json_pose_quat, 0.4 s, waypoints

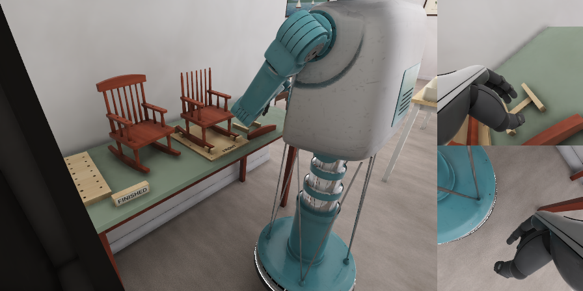R 36 -299 458, -66 -6 -75, 74 7 -67, 24, tips 15 19 124, 16 74 126, 6 43 74. L 421 -112 830, 12 -13 -98, -99 6 -13, 30, tips 15 -24 124, 24 -69 126, 7 -69 125. Base. Camera -255 811 1260, 64 -60 -49, -68 -73 0
{"right": {"position": [0.036, -0.299, 0.458], "rotation": [0.241, -0.631, -0.689, 0.263], "gripper": 0.024, "thumb": [0.015, 0.019, 0.124], "index": [0.016, 0.074, 0.126], "middle": [0.006, 0.043, 0.074]}, "left": {"position": [0.421, -0.112, 0.830], "rotation": [0.002, 0.678, -0.729, 0.090], "gripper": 0.030, "thumb": [0.015, -0.024, 0.124], "index": [0.024, -0.069, 0.126], "middle": [0.007, -0.069, 0.125]}, "base": [0.000, 0.000, 0.000]}

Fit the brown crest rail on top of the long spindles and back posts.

{"right": {"gripper": 0.025, "thumb": [0.015, 0.019, 0.125], "middle": [0.006, 0.043, 0.075]}, "left": {"position": [0.387, -0.095, 0.810], "rotation": [-0.001, 0.681, -0.733, 0.001], "gripper": 0.031}}
